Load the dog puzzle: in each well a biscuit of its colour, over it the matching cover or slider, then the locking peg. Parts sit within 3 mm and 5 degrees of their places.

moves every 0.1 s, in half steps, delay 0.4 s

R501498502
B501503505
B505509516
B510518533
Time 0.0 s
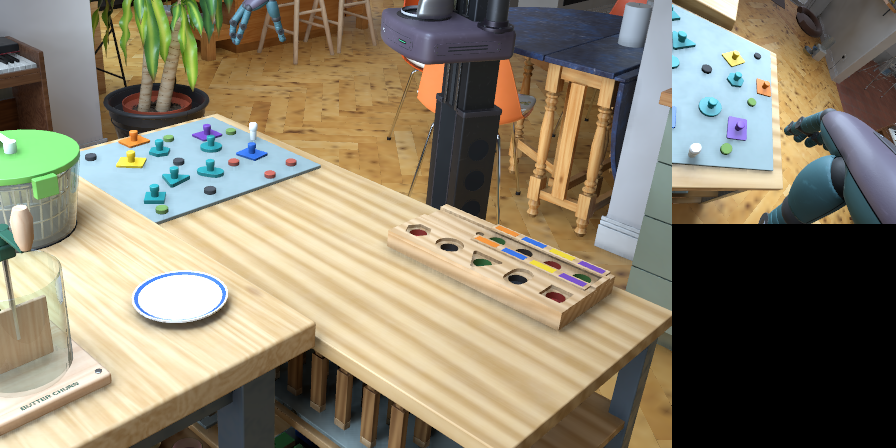C527 R462627749500600500406500467096t515488623i521606624m504606625r487607622l472604602e537504772

B515528548
B519535561
B521540569
B521542574
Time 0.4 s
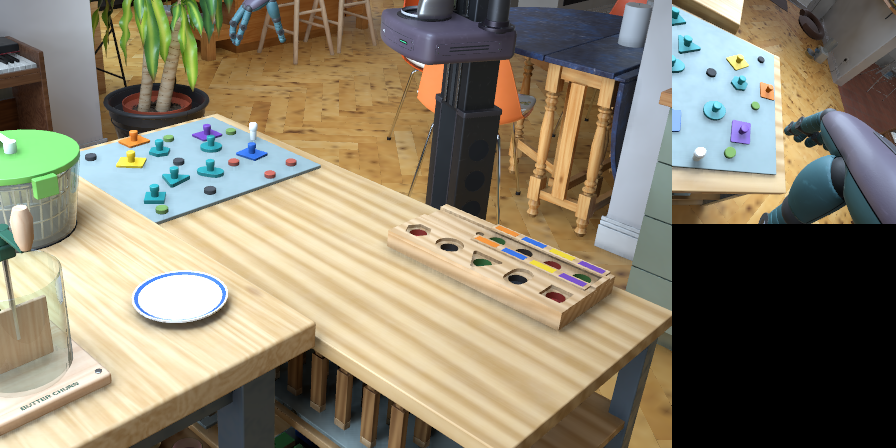C527 R462627745500600500407500464096t515488623i521606624m504606625r487607622l472604602e537504770

B520542573
B519539568
B517533559
B514526546
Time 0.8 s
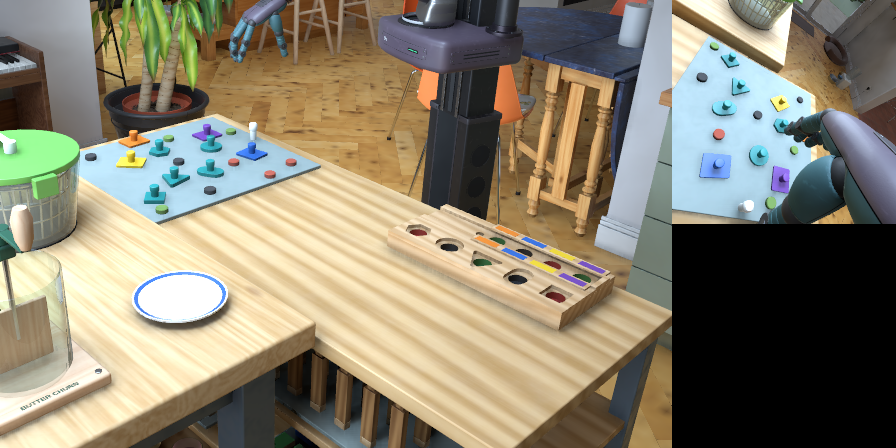C527 R467627707500600500415500448096t515488623i521606624m504606625r487607622l472604602e536504748

B509517531
B504508514
R500500506
hold
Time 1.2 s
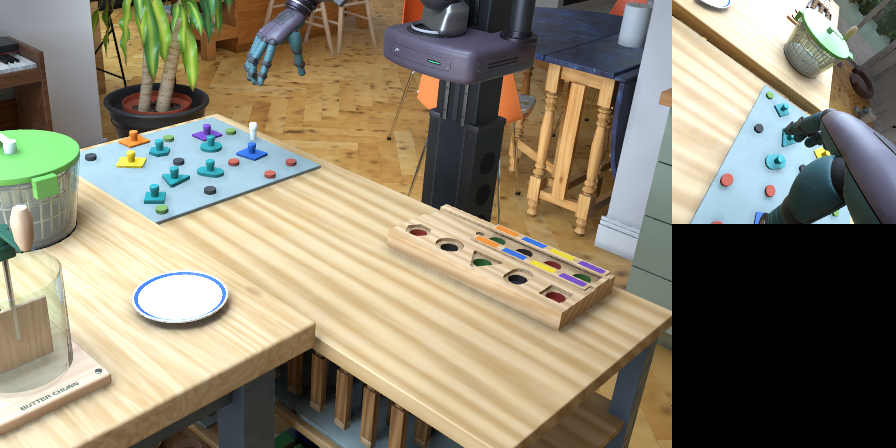C527 R480627670500600500426500433096t515488623i521606624m504606625r487607622l472604602e541504722

hold
hold
hold
hold
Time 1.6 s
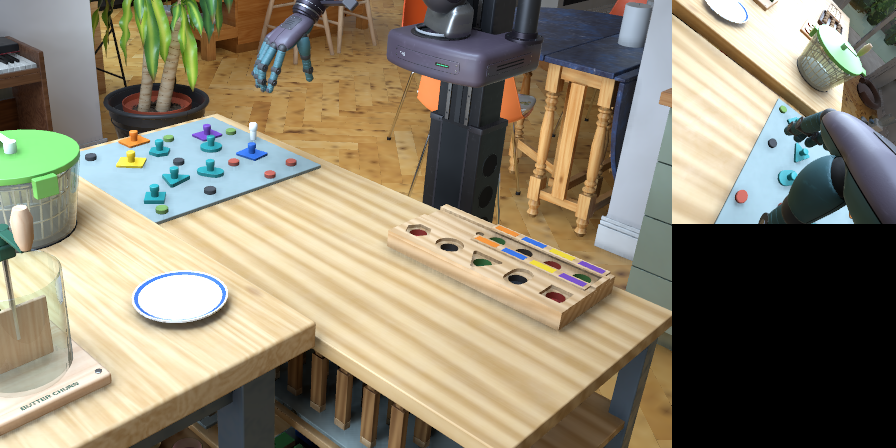C527 R484627663500600500428500430096t515488623i521606624m504606625r487607622l472604602e543504715

hold
hold
Ri499500500m500495500r500499500
Ri497500500m500471496r500482501l500495503
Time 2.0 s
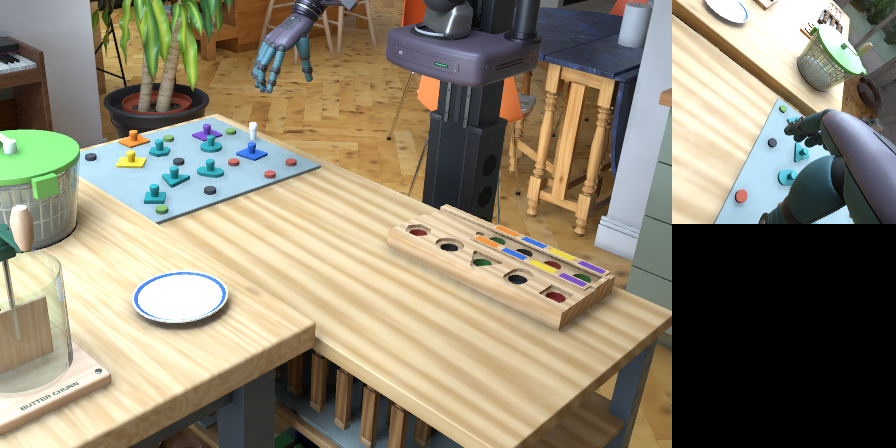C527 R483628663500600500428500430096t515488623i521606624m504606625r487607622l472604602e542504715

Ri495500500m501446477r501452490l503467506
Ri495500500m502446460r502437461l507440489
Rm502467455r502454449l507441460
Rm501489470r502480458l502468454
Rm500499488r501497482l501494468
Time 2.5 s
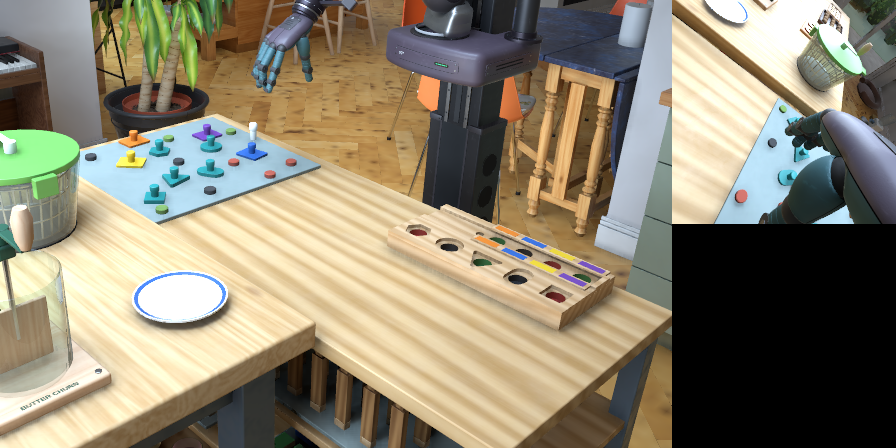C527 R483628663500600500428500430094t515488623i519606624m504589624r488596623l472602604e542504715

Rm500499496l501501491
Rr500501495l501501496
R497500505500506500500t500509502i500485502r500501496
R488500509500520500500t500512501i500483498
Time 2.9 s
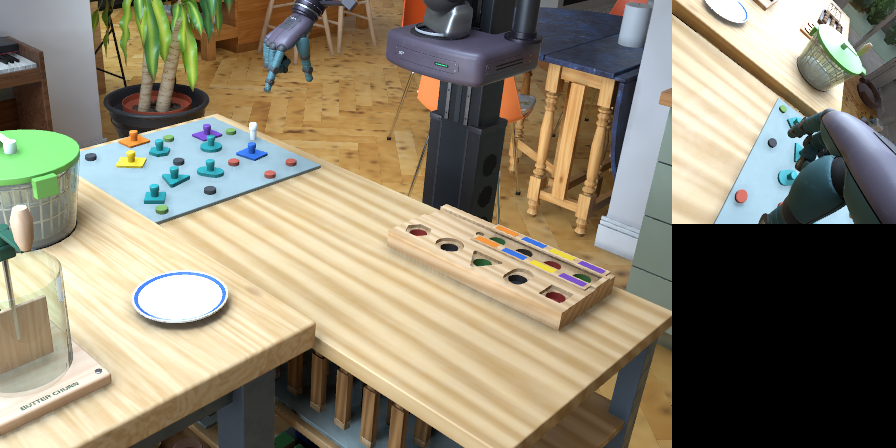C527 R483627663500600500428500430072t515488623i515605624m506544577r490540572l478538567e542504715

R477500514500536500500t500513501i500485496l500500499
R470500518500546500500t500510498i500488486
R470508518500548500500t500510493i501489485
R470528518500546500500t500512485i500495491e523522392
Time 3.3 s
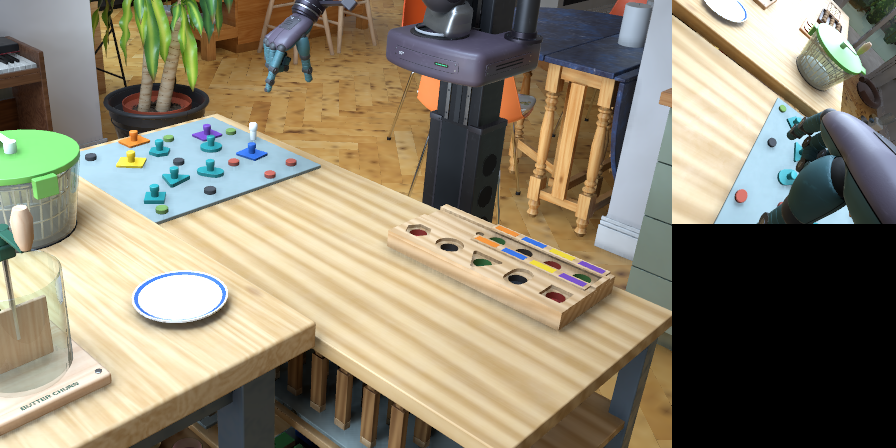C527 R483628663500600500427500431063t515492624i515597625m506543575r490540567l479539560e542504715

R471548516501542502500t500511484i500497494e512538373
R475578513501536502500t500506493i500500499e497564348
R478606512501530504500t500506502i502490496m500500498r500500498l500500499e480592333
R484630510501522502500t500501498i500499499m500501500r500500499l500499500e467618329
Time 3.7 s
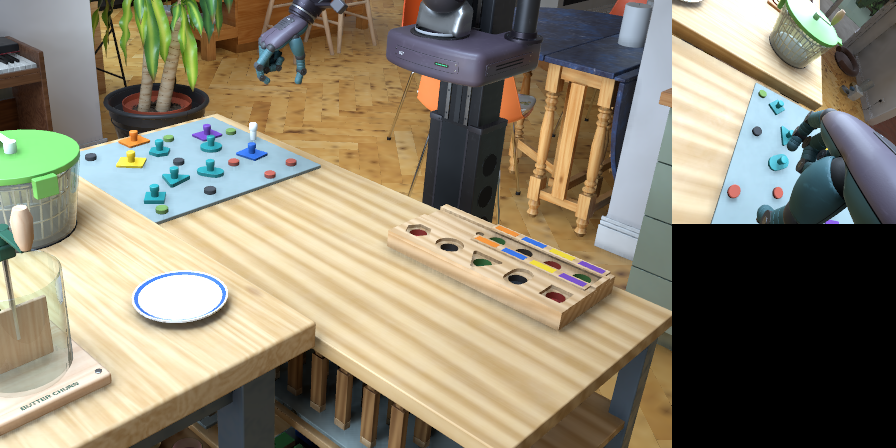C527 R479629666501600500413501451038t516507621i516579611m506543575r490540566l479539560e546505705

R488642509501516502500t500504496i500496498m500500499l500500499e460636343
R492642508t500499495i499504501m500500501r500500501l500500501
R496636507499506502500t500499498
R500618506
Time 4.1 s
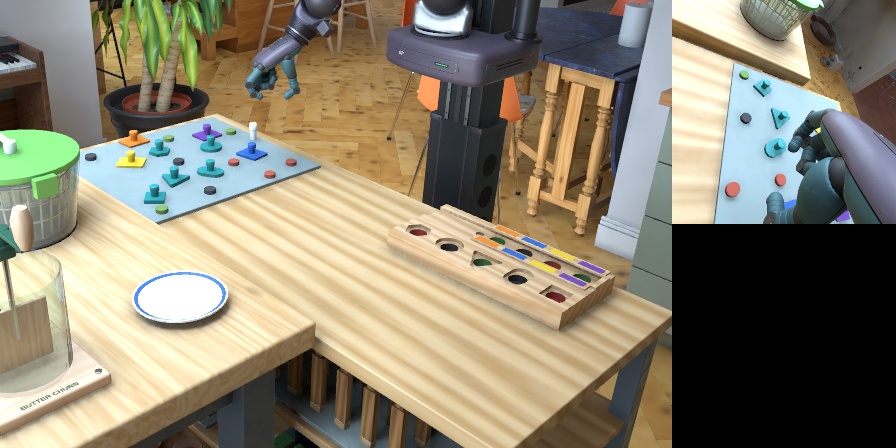C527 R475642667501600500405501469026t516517612i517574607m506543574r490540566l479539559e546513683

R501594504
R503562503
R501532504500500500500
hold
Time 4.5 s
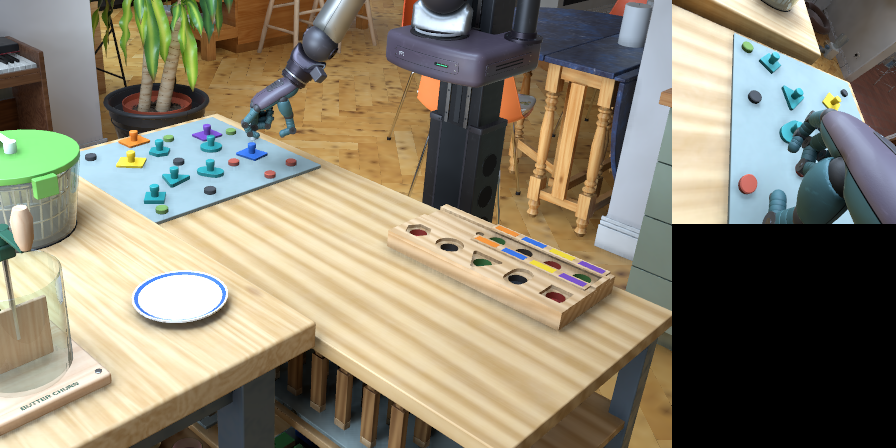C527 R473665668500600500403500475027t516517607i516576607m506543574r490540566l478539560e539535660

hold
hold
hold
R501498502
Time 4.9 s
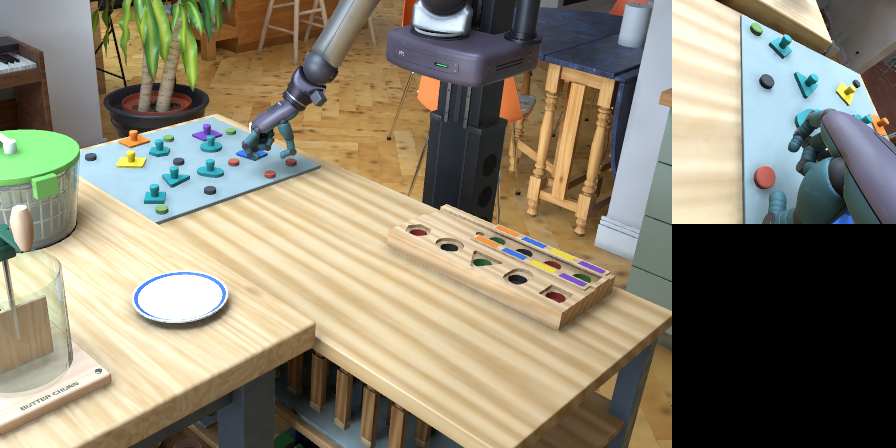C527 R473675668500600500403500475028t516517607i516577608m506543574r490540566l478539560e536548653

hold
R501496504
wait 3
R501522502t500501500i500498500
R501542502t500502500l501500499
R502556501t501505499i501496499m500500498r500500498l501500498
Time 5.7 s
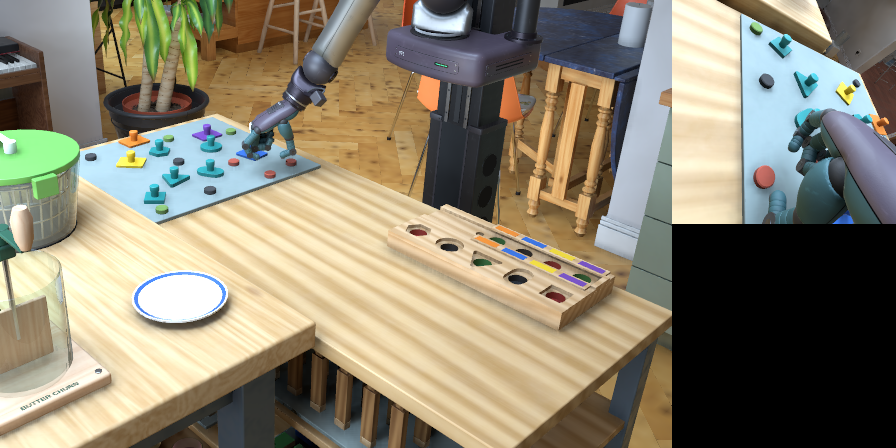C527 R473675669500600500403500475028t516517607i516577608m506543574r490540566l478539560e536548653

R501554502t500501500i500499500m501500500r499500500l501500500e495560474
R502542501m500500501r500500501
R501530502m500500501r500500501l500500501
R501516502t500499500i500501500
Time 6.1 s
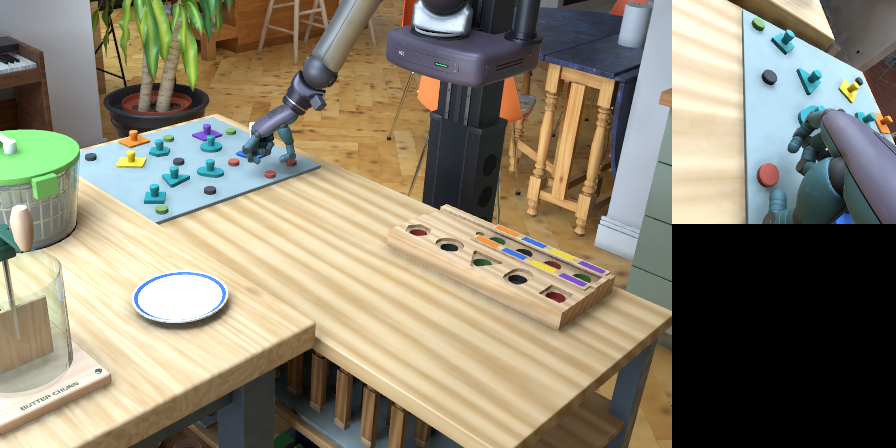C527 R473679669500600500403500475026t516518607i516575608m506543574r490540566l479539560e535551652

R501508502
hold
hold
R501502502t501505500i500496501
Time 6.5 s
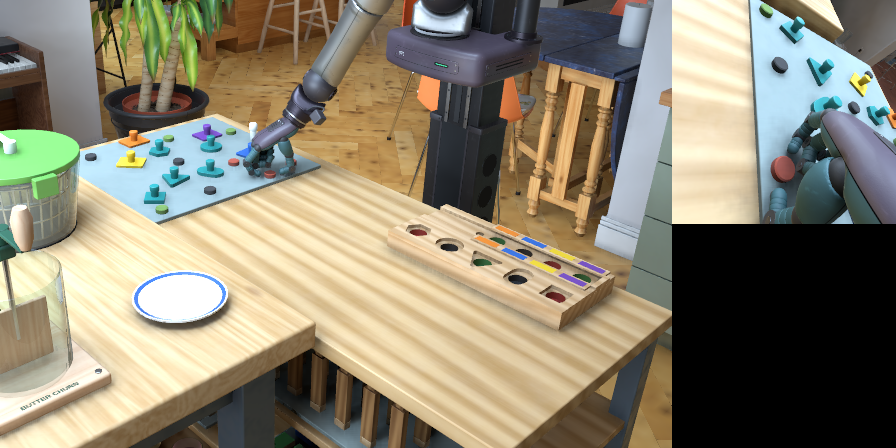C527 R474686669500600500403500475025t516519607i516574607m506543574r490540566l479539560e534559648

R499502502
hold
Ri500496501
Ri500496500
Rt500502500i500496500
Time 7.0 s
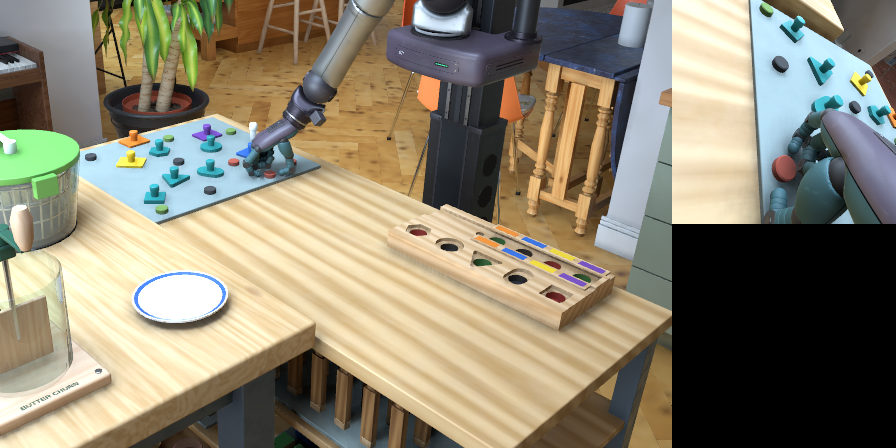C527 R473686669500600500403500475022t516521606i517573607m506543574r490540566l479539560e534560648

Rt500503500i500496500
Ri500496501
Rt501504501i501496501
Ri501496501
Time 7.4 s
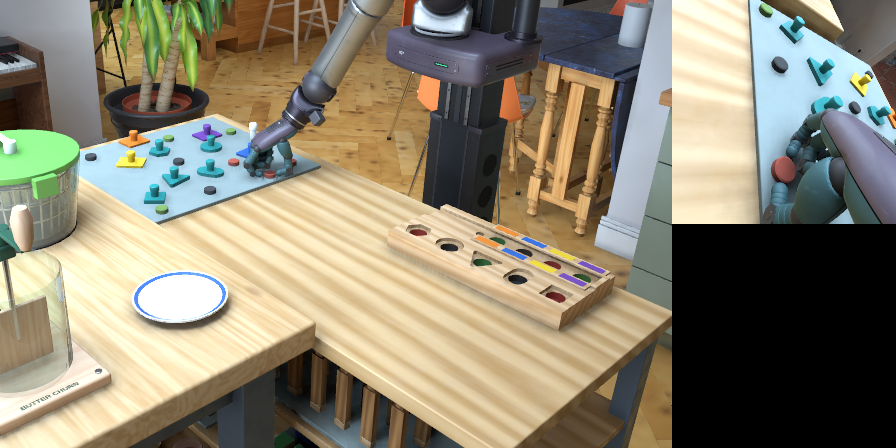C527 R473686669500600500403499475017t517524606i517568607m506543574r490540566l479539560e534560648

Rt500499500i500500501
Rt500501499i500498499m500500499r500500498l500500499
Rt500503498i500497498m500500497r500500497l500500497
Rl501500497
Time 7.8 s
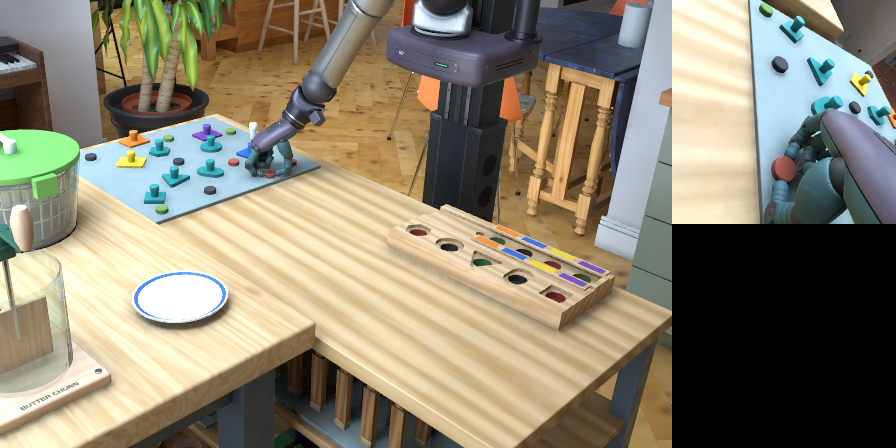C527 R473686669500600500403500475012t517526606i518565607m506543574r490540566l479539560e534560648

Rt500504499i500497499m500500497r500500497
Rm500500497r500500497l501501498
Rt500502500m500500497l500500498
Rm500500497r500500497l500500498
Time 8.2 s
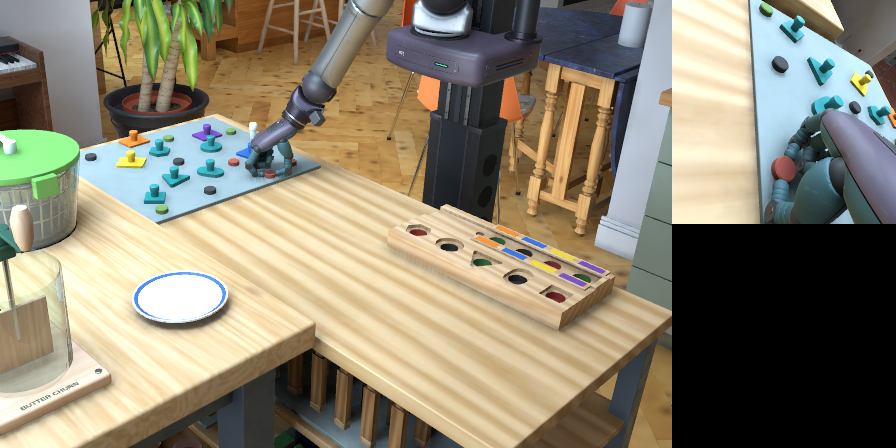C527 R473686669500600500403500475011t517528606i518564607m506543572r490540564l479539558e534560648

R501498504m500500497r500500497l500500498
R501480502
R504456501i501496499m500500497r500501498l500501498
R515430488500496500500
R534416472500490500500
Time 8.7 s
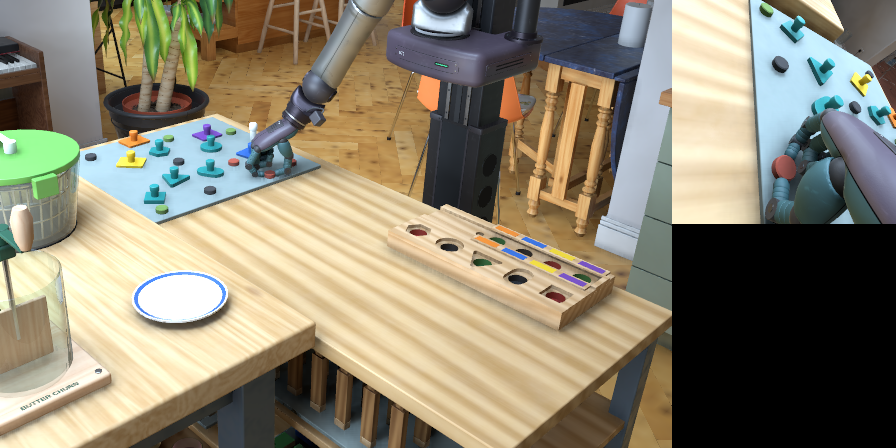C527 R473686669500600500403500475010t517529606i518564607m506543568r490540561l479539555e534560648

R558426447500484500500m500501499r499502499l500501499
R578444427500476500500e589440501
R593470415500472500500e598464488
R597486408500470500500e599482484
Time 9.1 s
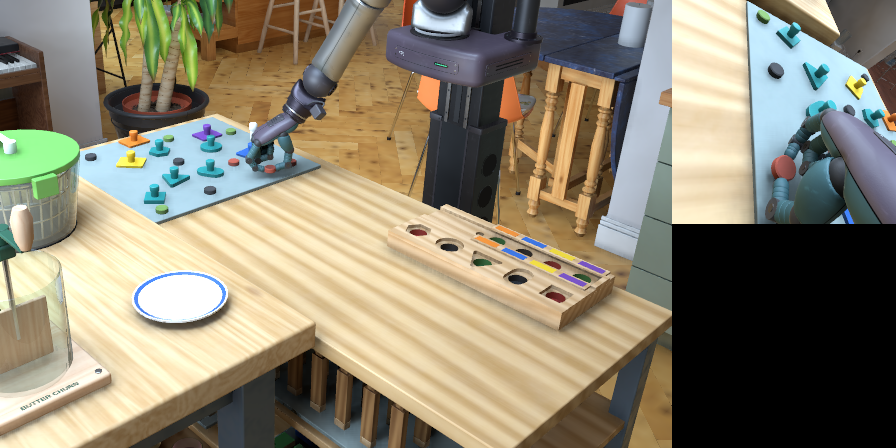C527 R474681668500600500403500475010t517529606i518565607m506544565r490541558l479540553e535554650

R599496407499470498500e597490484
R599498405499470498500e594494489
R601498407499472498500e594494494
R601498407500470500500
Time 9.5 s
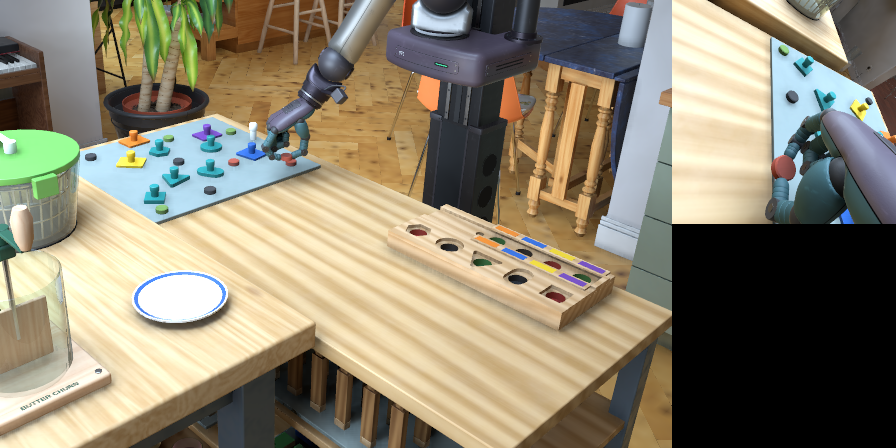C527 R485671658500600500407500464011t517529606i518564607m506544564r490542557l478541552e548543651

R601498407500470500500
R599500407500470500500
R601500405498470499500
R599500407498470499500
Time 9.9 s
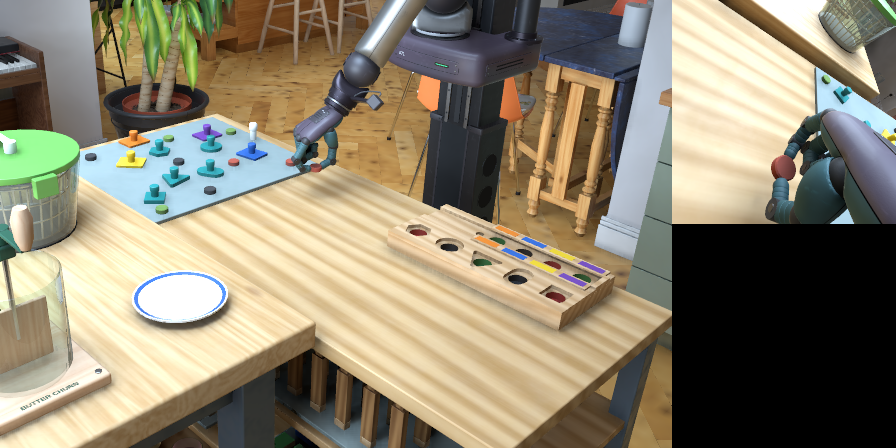C527 R501670642500600500414500449011t517529606i518564607m506544564r490542557l478541552e564542649

R601498405498470501500
R601498407500470500500
R601500407500470500500
R597502408500472500500
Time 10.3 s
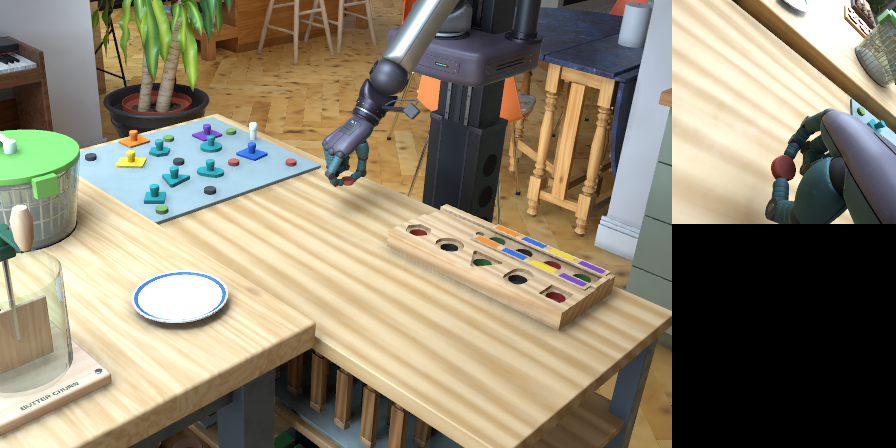C527 R517670626500600500424500435011t517529606i518564607m506544564r490542557l478541552e577541649

R591508414500474500500
R581516424500476500500e538526496
R560526447499482498500
R537532469498488499500
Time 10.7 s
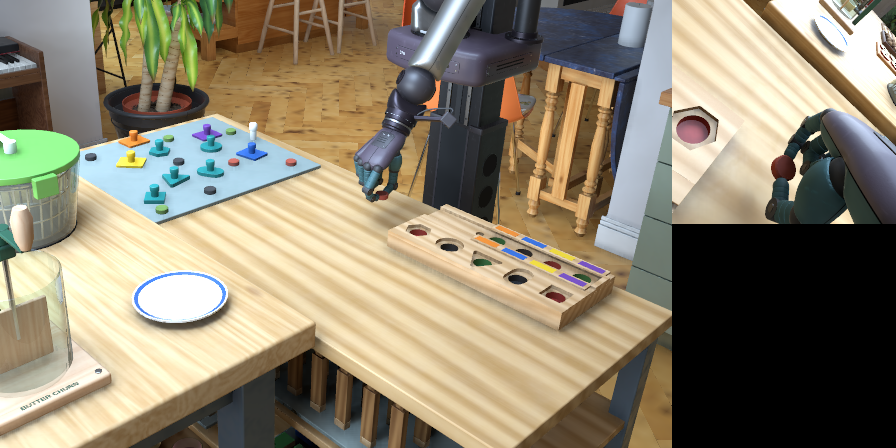C527 R534670611500600500436500423011t517529606i518564607m506544564r490542557l478541552e587541651

R515526488
R506514498500498500500
hold
hold
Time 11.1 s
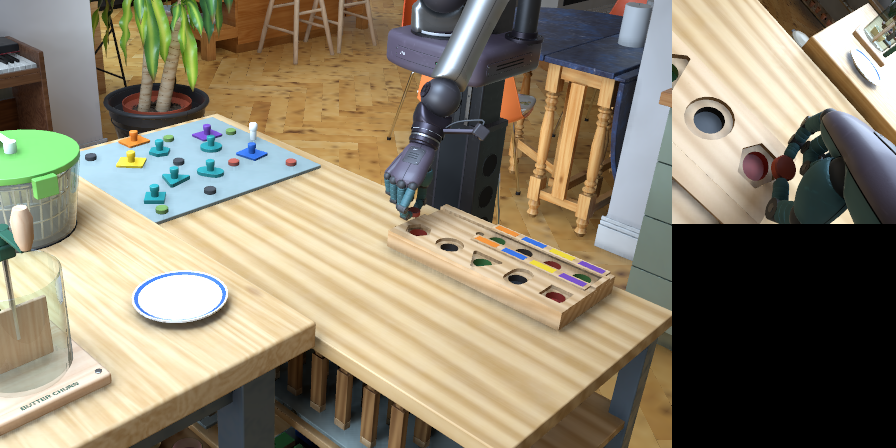C527 R547673597500600500447500415011t517529606i518564607m506544564r490542557l478541552e593545650

hold
hold
R498504501
R496508499
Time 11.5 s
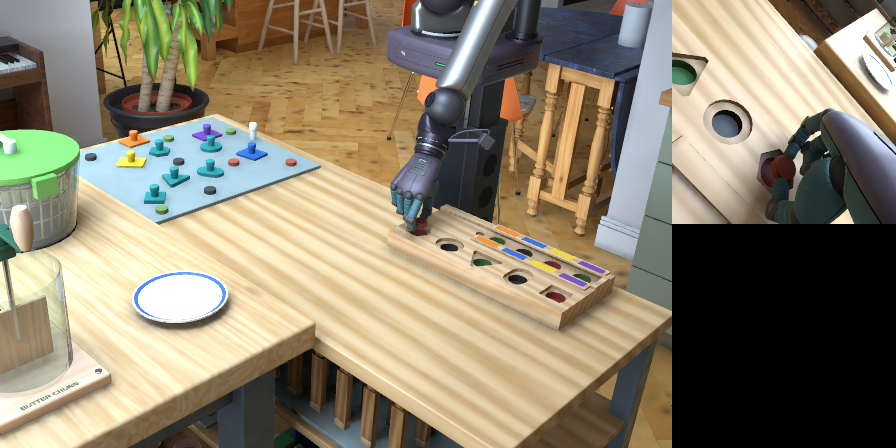C527 R549676595500600500449500414011t517529606i518564607m506544564r490542557l478541552e594548649

R496512501
R498510501
hold
hold
hold
